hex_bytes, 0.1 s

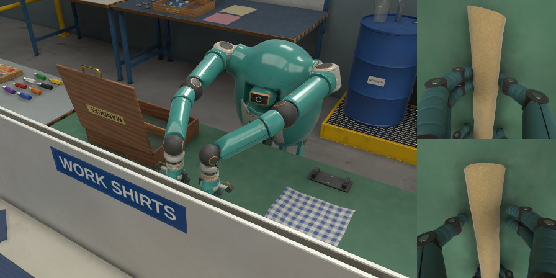R -130 979 1081, -1 100 1, 46 0 89, 59, tips 0 -39 145, 12 37 146, -12 38 146. L -6 978 1018, 1 100 0, -45 0 -89, 27, tips 0 22 146, 12 -22 147, -12 -22 147. Base. Camera 983, -1 56 83, 100 2 0

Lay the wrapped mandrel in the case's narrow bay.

8008027E7800800800A7980084E8008007AF7FF8007B17FC800800800800800800E6B800800800800800800800800800800800800
